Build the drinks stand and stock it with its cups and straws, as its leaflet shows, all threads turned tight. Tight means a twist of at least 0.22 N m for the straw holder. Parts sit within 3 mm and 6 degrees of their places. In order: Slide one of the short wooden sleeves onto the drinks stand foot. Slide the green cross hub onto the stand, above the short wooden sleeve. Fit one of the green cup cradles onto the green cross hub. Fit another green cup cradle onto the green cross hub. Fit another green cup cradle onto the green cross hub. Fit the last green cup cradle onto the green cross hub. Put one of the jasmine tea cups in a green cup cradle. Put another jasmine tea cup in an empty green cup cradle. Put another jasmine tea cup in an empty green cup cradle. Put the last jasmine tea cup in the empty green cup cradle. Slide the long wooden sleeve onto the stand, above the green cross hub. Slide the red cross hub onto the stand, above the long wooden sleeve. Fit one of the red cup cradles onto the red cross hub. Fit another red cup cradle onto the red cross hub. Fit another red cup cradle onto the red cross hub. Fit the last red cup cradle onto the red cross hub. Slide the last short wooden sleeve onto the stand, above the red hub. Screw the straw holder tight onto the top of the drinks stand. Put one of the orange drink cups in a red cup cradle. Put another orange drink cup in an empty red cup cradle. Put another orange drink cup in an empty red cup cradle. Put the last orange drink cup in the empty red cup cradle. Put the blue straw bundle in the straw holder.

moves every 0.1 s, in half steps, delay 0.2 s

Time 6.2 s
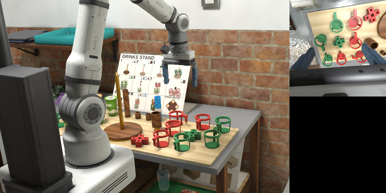C519 R528613602500600500416500554110e468508548

hold
R497500504500498500500
R495500509502496498500
R485506530507486497500
R474514553511470494500
R460526581519454493500
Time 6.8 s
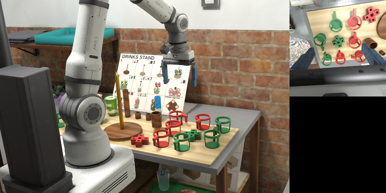C519 R527613603501600501415500553110e468507548

R448538603526442492490
R440546614529436494500
R438546618531434497469
R437546614533440499500
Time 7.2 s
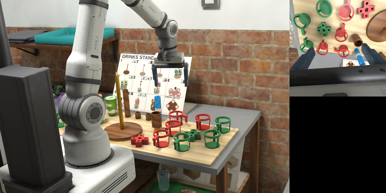C519 R519619621503599516402500521110e467508552

R437544610534448503460
R435544610534462505500
R434542616531476507462
R432542617527488506500
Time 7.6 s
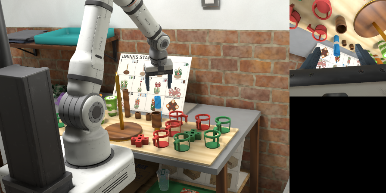C519 R506628644493593536402500481076e470512563

R432544617525496506476
R435550612523500506500
R440556606521500507500
R448568593517500507500
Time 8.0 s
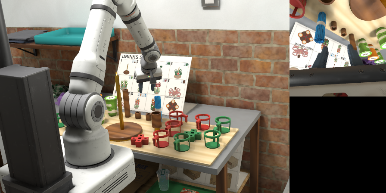C519 R492637667486585552404500474040e472520577

R456580576516500504500
R470582554512502502500
R481574534510502501500
R491562519
